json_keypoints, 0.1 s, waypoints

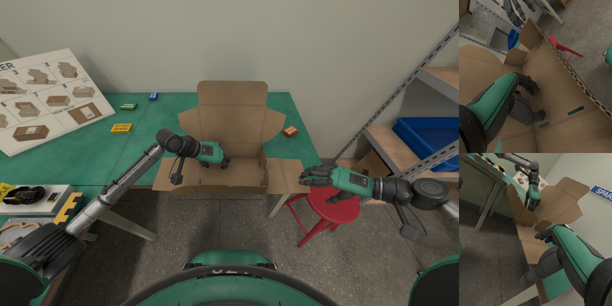R 332 -279 846, 19 34 -92, 46 80 39, 96, tips 15 -10 124, 21 99 126, 4 105 126, -12 103 122, -28 100 104. L 447 56 820, 28 0 -96, -5 100 -2, 44, tips 15 -17 124, 24 -76 125, 6 -76 125, -10 -40 66, -22 -39 60. Base. Head 0 46. Camera 123 1 1309, 62 0 -79, 0 -100 0
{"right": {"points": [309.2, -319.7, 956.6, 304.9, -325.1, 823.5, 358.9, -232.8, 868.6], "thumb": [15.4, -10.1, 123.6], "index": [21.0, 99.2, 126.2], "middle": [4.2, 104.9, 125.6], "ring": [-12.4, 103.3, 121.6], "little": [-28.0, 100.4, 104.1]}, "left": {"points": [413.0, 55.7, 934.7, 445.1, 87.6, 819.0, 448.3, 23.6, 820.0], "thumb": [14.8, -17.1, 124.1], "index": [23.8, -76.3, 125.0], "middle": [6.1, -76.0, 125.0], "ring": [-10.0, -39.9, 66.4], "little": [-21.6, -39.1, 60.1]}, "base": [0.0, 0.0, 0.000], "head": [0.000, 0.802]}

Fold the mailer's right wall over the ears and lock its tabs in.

{"right": {"points": [283.9, -305.5, 943.0, 290.1, -293.3, 815.4, 333.7, -224.6, 856.7], "thumb": [15.4, 4.9, 124.6], "index": [21.0, 90.8, 125.1], "middle": [4.2, 89.0, 125.4], "ring": [-12.4, 87.7, 121.8], "little": [-27.1, 91.0, 108.3]}, "left": {"points": [414.5, 53.2, 922.8, 444.7, 91.3, 807.4, 448.5, 20.3, 806.9], "thumb": [14.9, -17.0, 124.1], "index": [25.6, -89.8, 125.8], "middle": [6.0, -76.1, 125.0], "ring": [-10.0, -39.9, 66.5], "little": [-21.4, -39.1, 60.1]}, "base": [0.5, 0.0, 0.000], "head": [0.005, 0.802]}
